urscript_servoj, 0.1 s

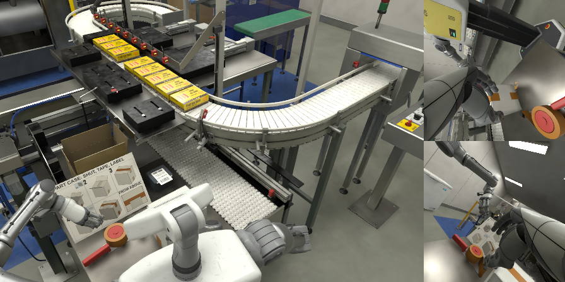R joints 14 46 -62 138 -23 -42 58, 444 -35 279, 46 41 -79, 58 53 61, 59, tips 13 14 134, 25 88 135, 7 89 135, -11 89 132. L joints 57 57 -52 90 127 -78 -129, 623 192 288, 29 -54 -79, 88 48 0, 46, tips 14 -20 134, 25 -81 135, 7 -82 136, -12 -82 131. Torso joints 760. Base. Camera -335 140 1362, 70 -36 -62, -45 -89 1
servoj([0.2368, 0.8079, -1.0792, 2.4138, -0.4097, -0.7355, 1.0091]) # right
rq_move(111) # right
set_thumb([0.013, 0.014, 0.134]) # right
set_index([0.025, 0.088, 0.135]) # right
set_middle([0.007, 0.089, 0.135]) # right
set_ring([-0.011, 0.089, 0.132]) # right
servoj([0.9935, 0.9992, -0.9022, 1.5630, 2.2179, -1.3643, -2.2452]) # left
rq_move(142) # left
set_thumb([0.014, -0.020, 0.134]) # left
set_index([0.025, -0.081, 0.135]) # left
set_middle([0.007, -0.082, 0.136]) # left
set_ring([-0.012, -0.082, 0.131]) # left
set_torso([0.760])
set_base([0.000, 0.000, 0.0000])

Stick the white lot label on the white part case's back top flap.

servoj([0.2302, 0.8167, -1.0700, 2.4110, -0.4082, -0.7198, 1.0151]) # right
set_thumb([0.013, 0.013, 0.134]) # right
set_index([0.025, 0.087, 0.135]) # right
servoj([0.9985, 0.9929, -0.9057, 1.5619, 2.2133, -1.3624, -2.2381]) # left
rq_move(141) # left
set_base([0.005, -0.022, 0.0269])
